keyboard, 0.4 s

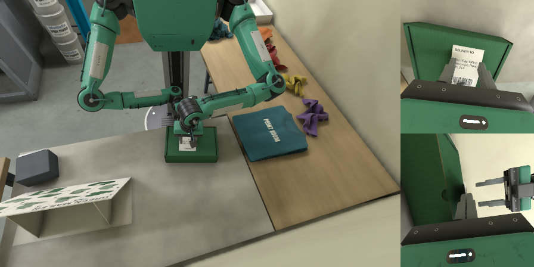R 2 763 483, 38 6 -92, 2 -100 -5, 0. L 3 732 401, -1 100 1, -100 -1 -2, 46. Base. Camera 863, 7 85 51, 100 -8 0

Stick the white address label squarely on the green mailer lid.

R> a1 f4 w1 x1 L> d1 f38 s8
